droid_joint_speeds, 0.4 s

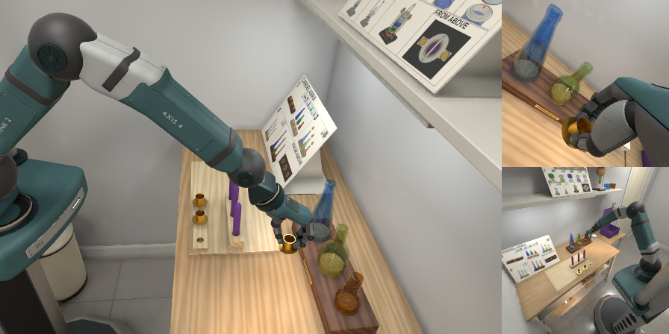R joints -10 33 98 12 0, 668 119 181, -1 0 -100, 99 17 -1, 18, tips 15 30 124, 21 63 125, 4 63 125. Torso joints 671. Base. Camera 634 -458 793, -10 80 -59, 98 17 7

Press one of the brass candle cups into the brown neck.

[0.13, 0.51, -1.10, 0.59, 0.00, 0.97, 0.000, 0.000, 0.000, 0.000, 0.000, 0.000, 0.000, 0.000, 0.000, 0.000, 0.000, 0.000, 0.000]
